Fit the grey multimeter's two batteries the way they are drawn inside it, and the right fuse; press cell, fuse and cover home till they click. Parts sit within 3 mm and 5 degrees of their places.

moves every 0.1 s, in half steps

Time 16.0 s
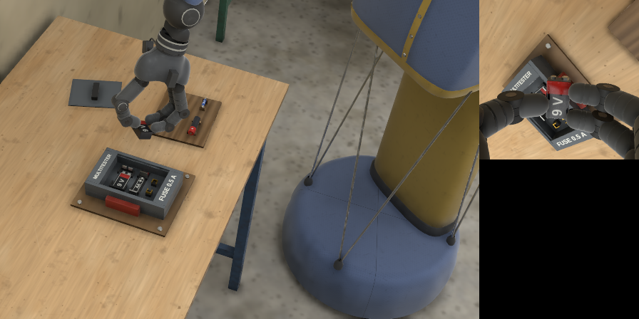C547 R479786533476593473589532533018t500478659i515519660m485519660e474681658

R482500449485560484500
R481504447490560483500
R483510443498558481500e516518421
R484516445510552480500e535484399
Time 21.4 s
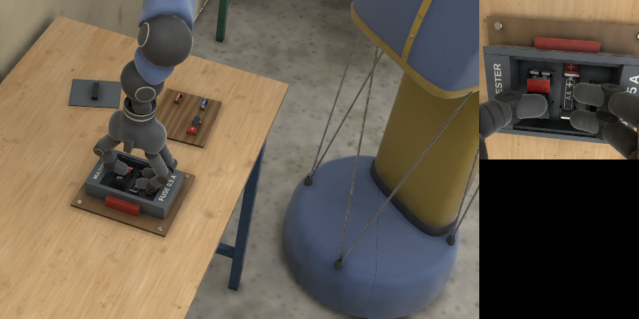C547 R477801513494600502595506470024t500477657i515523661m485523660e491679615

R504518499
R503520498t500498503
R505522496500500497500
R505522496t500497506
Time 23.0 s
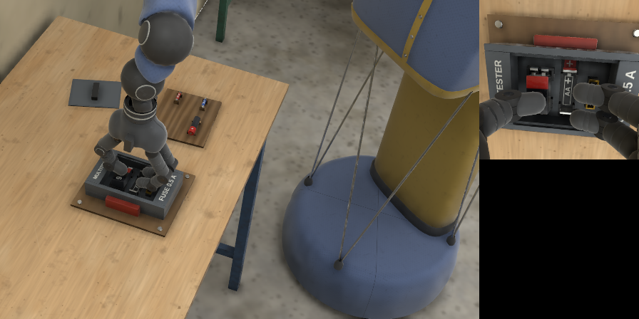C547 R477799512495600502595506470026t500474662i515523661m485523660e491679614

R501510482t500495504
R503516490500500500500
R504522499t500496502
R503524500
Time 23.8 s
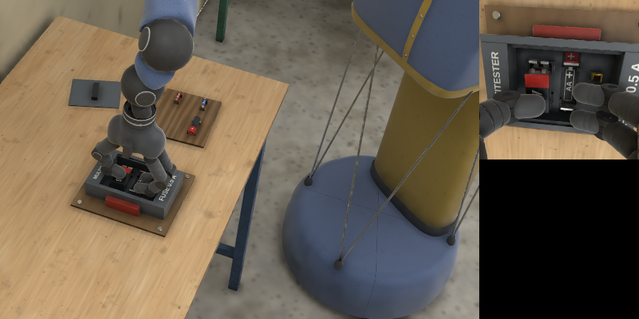C547 R476801510493600502595507469026t500475657i515523661m485523660e492680612

R507534500t500497506
R507536500
R507536500t500498507
Rt500497508
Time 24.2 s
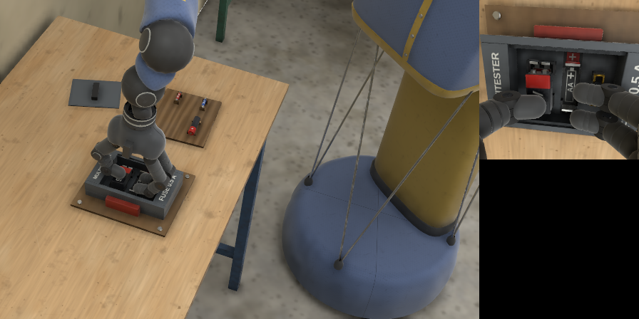C547 R476801510492600502595508469025t500475655i515523661m485523660e492681612

Rt500497509
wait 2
R510538497
R512542499t500497510
R512544499
hold
Rt500497511
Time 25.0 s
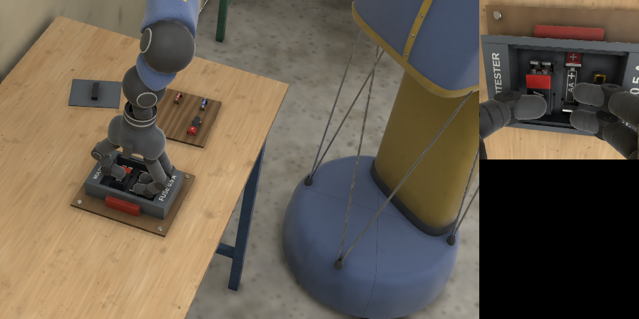C547 R476801510491600502595509469024t500476655i515523661m485523660e492681611

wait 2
R512536499
R512524499t500496512
R512516499e497510500
R512508499t500497510
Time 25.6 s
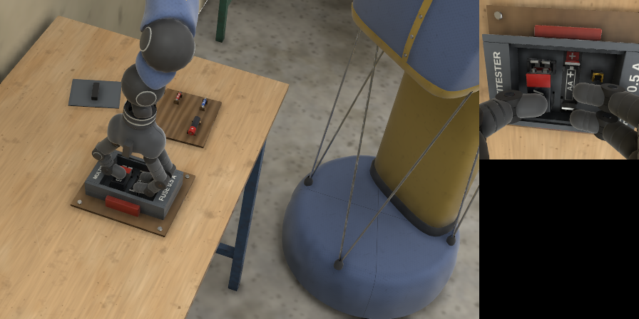C547 R476800510492600502595508469024t500476659i515523661m485523660e493680611

R510500500
R507496500t500497506
R506498501
Rt500498502
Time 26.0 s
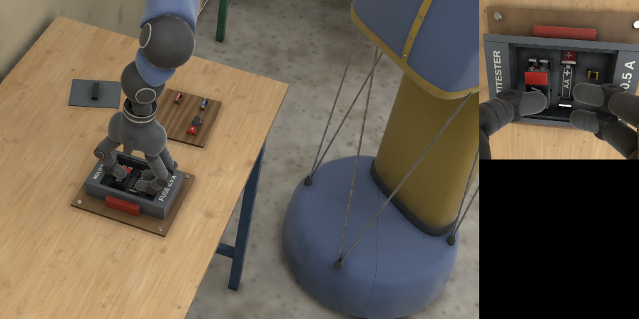C547 R477798510494600502595506470026t500475664i515523661m485523660e493678612

Rt500498500
Rt500498499
R503502500t500499498
R498496504500498497500t500500497
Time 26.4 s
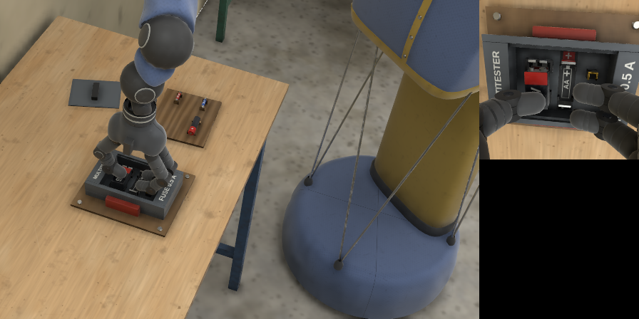C547 R477799510495600502595506470027t500474662i515523661m485523660e493678612

R490490507499496496500
R484488512501496494500t500501497
R478494514501494494500t500501498
R483502510501494494500
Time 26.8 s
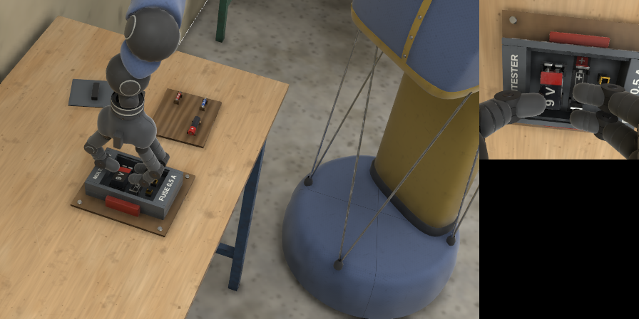C547 R473797513499600502596502474025t500475659i515523661m485523660e491678615

R490512507
R497514502499500498500
R501510502
R501504502500500500500
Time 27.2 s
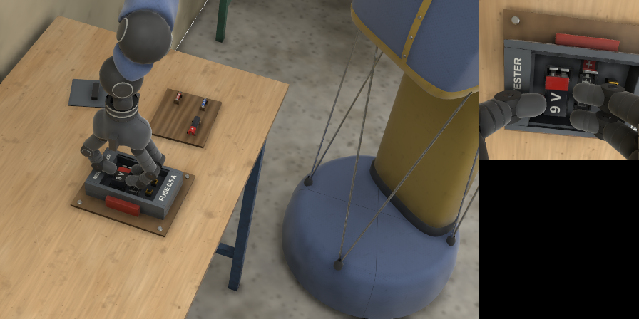C547 R472800513500600502597500474025t500475659i515523661m485523660e490680616

hold
hold
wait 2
Rt500504500i500494499m500495500
hold
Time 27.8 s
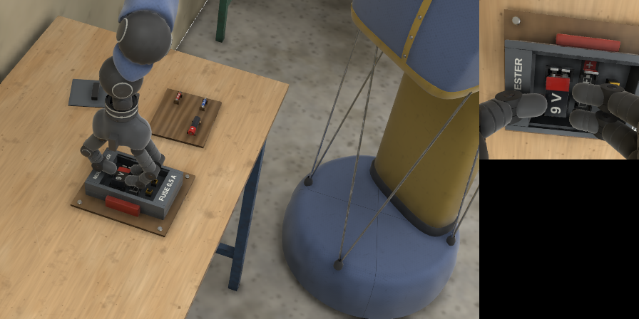C547 R471800514500600502597500474021t500477658i515521660m485521660e490680616

Rt500504500
Rt500503500i500497500m500496500
Rt500503500i500498500
Rt500499500i500500501m500500501
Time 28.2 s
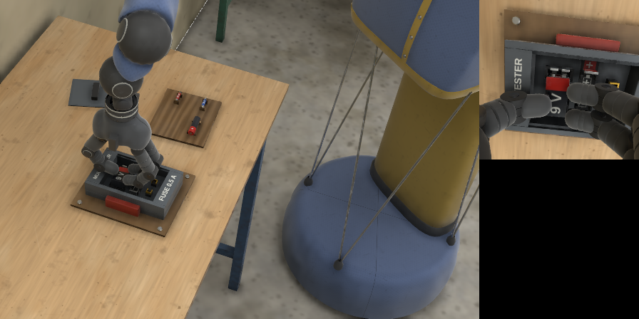C547 R471800514500600502597500474013t500481658i515517660m485517660e490680616

Ri500499499m500499499
Rt500500499i500499499m500498499
Rt500503499i500497498m500496498
Ri500497499
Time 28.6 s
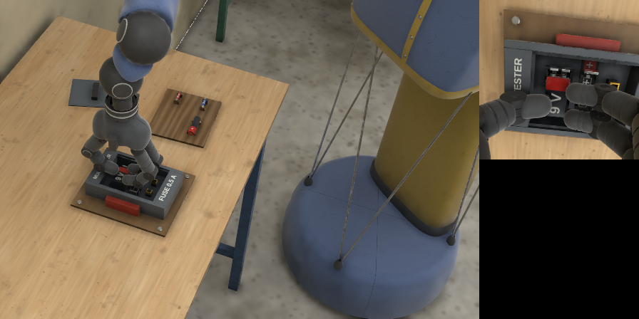C547 R471800513500600502597500474012t500481657i515515659m485516659e490680616

Rt500503499i500497499
Rt500503499i500497500m500497499
Rt500500502i500502502m500501501
Rt500499502
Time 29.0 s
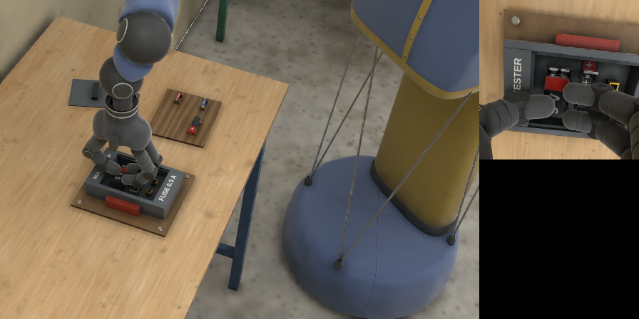C547 R471800513500600502597500474008t500484657i515514659m485515659e490680616

hold
Rm500501501
Ri500501500
hold
Rt500496501i500503500m500502500
R504492499t500490502i500507500m500507500
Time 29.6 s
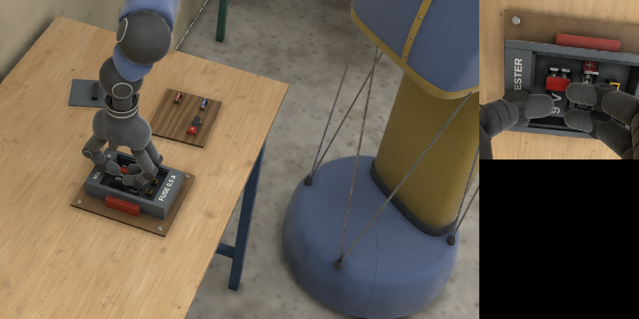C547 R471800514500600502597500474011t500483658i515516660m485517661e490680616

R506488498t500489502
R514490495501502504500t500493501
R523496490500506507500t500499499
R526502491500506507500t500502499
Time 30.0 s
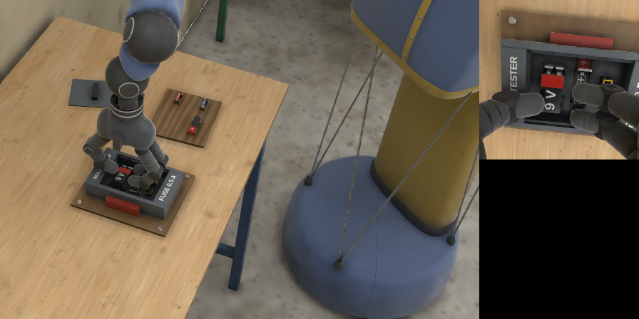C547 R473799512498600502596503472027t500473659i515523660m485523661e491679615

R524506492499504506500
R514508495
R506508498500502503500
R504504502
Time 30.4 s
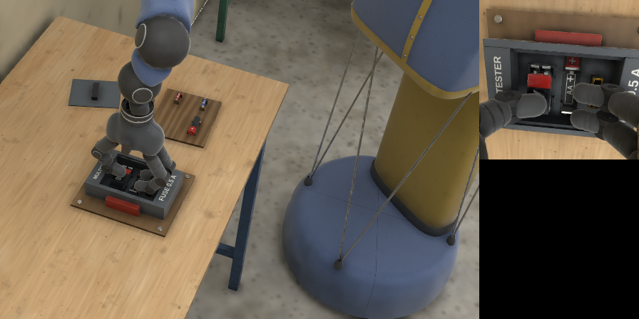C547 R476800511494600502595506470025t500476658i515523660m485523661e491680614

R505502504
R505502506
R505502506
R504502505
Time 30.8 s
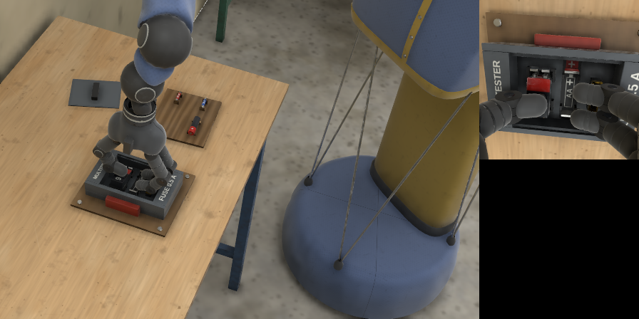C547 R477801512494600501595506470024t500476658i515523660m485523661e491680615

Rt500499502
hold
hold
R503492498499500496500t500498502
R502484493497500490500
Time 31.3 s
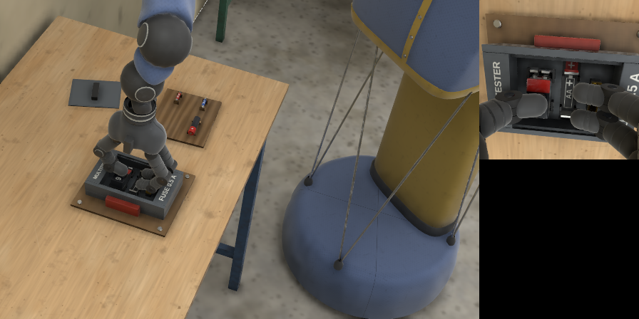C547 R477800512495600501595505470025t500476659i515523660m485523661e490680615

R498482484494500485500
R494486475491500482500t500500499
R492490469488500481500
R493496470490500483500t500501499
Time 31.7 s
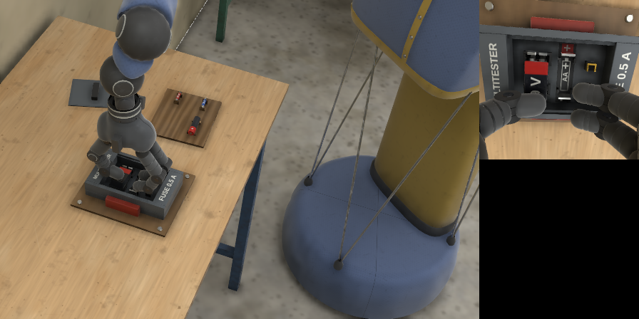C547 R476798507508600495595491470026t500475659i515523660m485523661e489683617

R497502482494500489500
R501506492496500495500
R504506499
R504506502
